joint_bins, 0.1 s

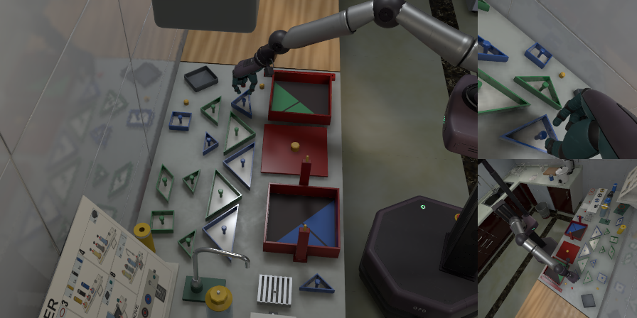R joints 7 75 18 46 -8 25 -18, 807 49 72, 0 0 -100, 96 28 0, 10, tips 15 29 125, 15 64 125, 6 44 75, -10 40 66, -22 39 59. Torso joints 745. Base. Camera 288 1352 1363, 25 -60 -76, -93 -38 0

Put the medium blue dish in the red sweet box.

128 131 128 126 128 126 127 27 128 128 128 128 128 128 128 128 128 128 128 128 128 128 128 128 128 128 128
